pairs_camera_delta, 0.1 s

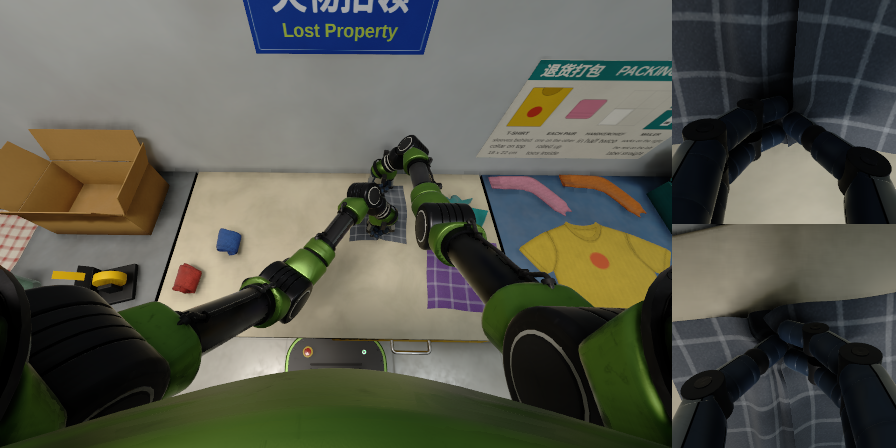R 167 -140 1029, 1 40 91, 100 8 -5, 0, tips 0 -7 147, 12 5 148, -12 7 147. L 149 29 941, 0 46 89, 100 9 -5, 0, tips 0 8 146, 12 -6 147, -12 -6 147. Base. Head 0 62. Camera 1664, 0 -47 -88

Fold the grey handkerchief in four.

R: position x=+0 y=+2 z=+2 thumb thumb_x=+0 thumb_y=+16 thumb_z=-8 index index_x=+0 index_y=-12 index_z=-6 middle middle_x=+0 middle_y=-10 middle_z=-5 | L: position x=+0 y=+2 z=+2 rotation rx=-0.2 ry=-0.1 rz=+0.1 thumb thumb_x=+0 thumb_y=-15 thumb_z=-7 index index_x=+0 index_y=+12 index_z=-6 middle middle_x=+0 middle_y=+10 middle_z=-5 | base forward=+0 left=+0 turn_left=+0.0 | head pan=+0.2 tilt=+0.0
